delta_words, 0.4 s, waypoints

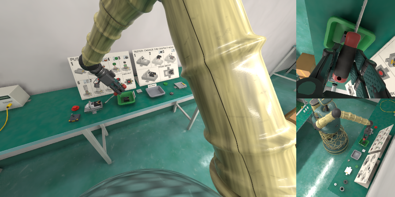R -189 387 538, 47 86 19, -39 0 92, 32. Head -6 41. Camera 496, 0 66 75, 100 0 0

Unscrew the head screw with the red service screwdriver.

R left 108 up 65 near 45 tipnear 10 tipleft 25 close 32 E501500
